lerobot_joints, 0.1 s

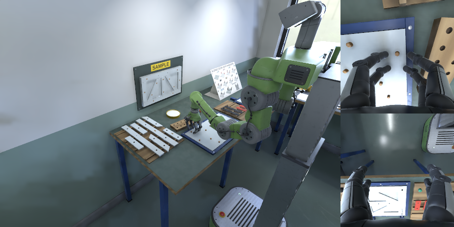R joints 80 -20 92 41 119 149 -52, 150 -601 129, 0 0 -100, 0 100 0, 126, tips 18 -74 147, 18 74 147, -18 74 147, -18 -74 147. L joints -13 -8 57 60 127 139 -47, 496 100 30, 0 0 -100, 99 -11 0, 41, tips 18 30 147, 18 -27 146, -18 -22 146, -18 22 146. Torso joints 684. Base. Camera -185 959 809, 63 -59 -51, -68 -73 0
{"right_j1.pos": 80.3, "right_j2.pos": -19.7, "right_j3.pos": 91.7, "right_j4.pos": 41.2, "right_j5.pos": 118.7, "right_j6.pos": 149.3, "right_j7.pos": -51.6, "right_grip.pos": 100, "right_thumb_x.pos": 18.4, "right_thumb_y.pos": -73.8, "right_thumb_z.pos": 146.7, "right_index_x.pos": 18.4, "right_index_y.pos": 73.7, "right_index_z.pos": 146.7, "right_middle_x.pos": -18.4, "right_middle_y.pos": 73.7, "right_middle_z.pos": 146.7, "right_ring_x.pos": -18.4, "right_ring_y.pos": -73.7, "right_ring_z.pos": 146.7, "left_j1.pos": -13.1, "left_j2.pos": -8.3, "left_j3.pos": 56.9, "left_j4.pos": 59.8, "left_j5.pos": 126.7, "left_j6.pos": 138.9, "left_j7.pos": -46.6, "left_grip.pos": 32, "left_thumb_x.pos": 18.4, "left_thumb_y.pos": 29.6, "left_thumb_z.pos": 146.6, "left_index_x.pos": 18.4, "left_index_y.pos": -27.1, "left_index_z.pos": 146.4, "left_middle_x.pos": -18.4, "left_middle_y.pos": -22.5, "left_middle_z.pos": 146.4, "left_ring_x.pos": -18.4, "left_ring_y.pos": 22.2, "left_ring_z.pos": 146.4, "t1.pos": 683.9, "forward.pos": 0.0, "left.pos": 0.0, "turn_left.pos": 0.0}

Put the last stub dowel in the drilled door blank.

{"right_j1.pos": 80.3, "right_j2.pos": -19.7, "right_j3.pos": 91.7, "right_j4.pos": 41.2, "right_j5.pos": 118.7, "right_j6.pos": 149.3, "right_j7.pos": -51.6, "right_grip.pos": 100, "right_thumb_x.pos": 18.4, "right_thumb_y.pos": -73.8, "right_thumb_z.pos": 146.7, "right_index_x.pos": 18.4, "right_index_y.pos": 73.6, "right_index_z.pos": 146.7, "right_middle_x.pos": -18.4, "right_middle_y.pos": 73.6, "right_middle_z.pos": 146.7, "right_ring_x.pos": -18.4, "right_ring_y.pos": -73.6, "right_ring_z.pos": 146.7, "left_j1.pos": -13.1, "left_j2.pos": -8.3, "left_j3.pos": 56.8, "left_j4.pos": 59.8, "left_j5.pos": 126.8, "left_j6.pos": 138.8, "left_j7.pos": -46.5, "left_grip.pos": 47, "left_thumb_x.pos": 18.4, "left_thumb_y.pos": 33.5, "left_thumb_z.pos": 147.0, "left_index_x.pos": 18.4, "left_index_y.pos": -40.1, "left_index_z.pos": 145.9, "left_middle_x.pos": -18.4, "left_middle_y.pos": -35.9, "left_middle_z.pos": 146.4, "left_ring_x.pos": -18.4, "left_ring_y.pos": 35.6, "left_ring_z.pos": 146.4, "t1.pos": 683.9, "forward.pos": 0.1, "left.pos": 0.0, "turn_left.pos": 0.0}
